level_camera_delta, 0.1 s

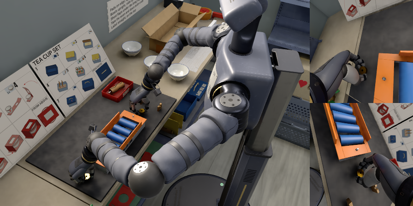R -31 1021 1050, 19 98 4, -96 19 -21, 20, tips 15 28 124, 24 64 125, 6 63 125, -10 40 61, -21 40 55. L -235 1024 679, 20 98 4, 96 -20 19, 20, tips 15 -26 124, 24 -61 125, 6 -60 125, -10 -40 64, -21 -40 57. Base. Camera 1055, 2 68 74, 100 -3 0

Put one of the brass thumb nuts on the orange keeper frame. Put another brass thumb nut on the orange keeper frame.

R500484500499482504485t501512497i499493498m500494498r500501497l500501498 L500488500500496504485t501484496i499507498m499508497r500500497l501500499 B500500500
